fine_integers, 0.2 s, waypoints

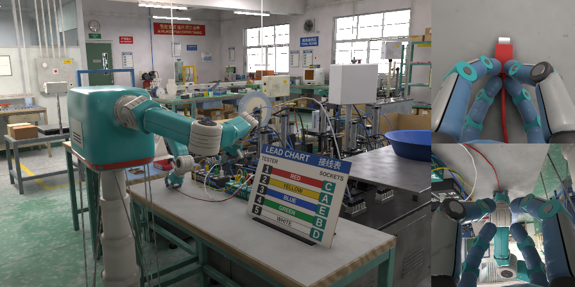R 357 -301 244, -7 65 -76, -69 52 51, 25, tips 0 -19 123, 19 0 123, 0 19 123, -19 0 123. L 339 165 14, -5 70 -71, 67 55 49, 7, tips 0 10 124, 12 0 124, 0 -10 120, -10 0 120. Base. Camera -445 -1545 628, 52 83 -21, 85 -53 -2
35722,-30106,24389,-10657,25672,9878,2465,0,-1897,12317,1902,0,12328,0,1908,12275,-1895,0,12303,33882,16526,1402,-9285,-24784,-9787,747,0,1038,12369,1192,0,12393,0,-1048,12018,-1032,0,12011,0,0,0

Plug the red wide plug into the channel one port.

35814,-30039,24397,-10656,25688,9877,2480,0,-1840,12330,1846,0,12339,0,1969,12285,-1936,0,12286,33721,16881,733,-9305,-24759,-9692,0,0,402,12032,10,0,11812,0,-774,11927,-762,0,11919,3,0,0
